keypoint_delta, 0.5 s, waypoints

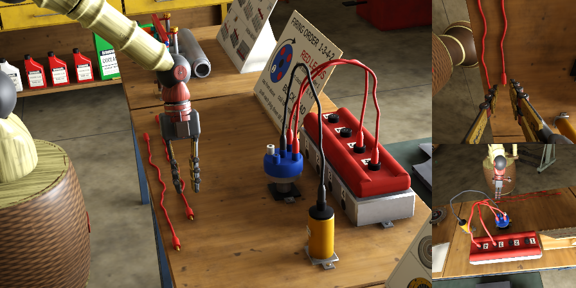R -128 865 1443, 4 97 -24, 98 1 21, 26. Camera 951, -3 47 88, 100 6 0

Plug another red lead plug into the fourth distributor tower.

R497563498502500499502499499
